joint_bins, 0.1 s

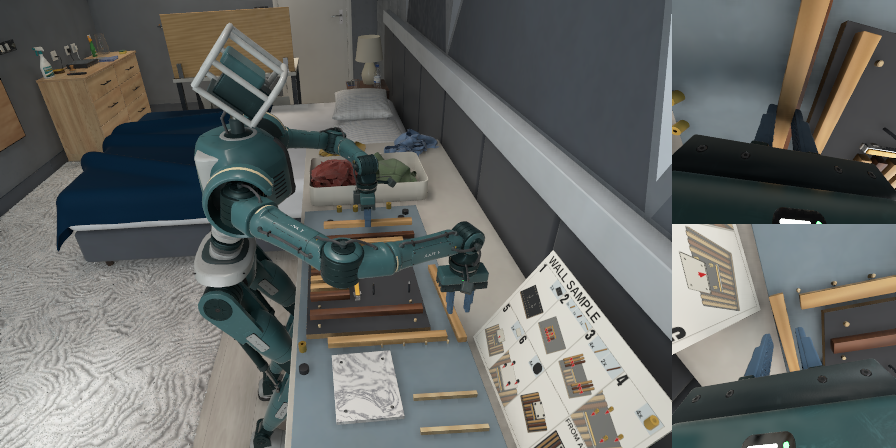R joints 80 45 -83 65 83 -87 -71, 569 -346 85, 0 -1 -100, -100 -3 0, 32. L joints 68 36 -78 114 -107 96 73, 389 110 74, 0 0 -100, -4 -100 0, 21. Torso joints 378. Base. Camera 264 -1155 858, 1 85 -53, 100 -5 -5

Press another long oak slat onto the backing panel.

128 128 128 128 128 128 128 75 129 114 127 127 128 132 141 1 128 128 128 128
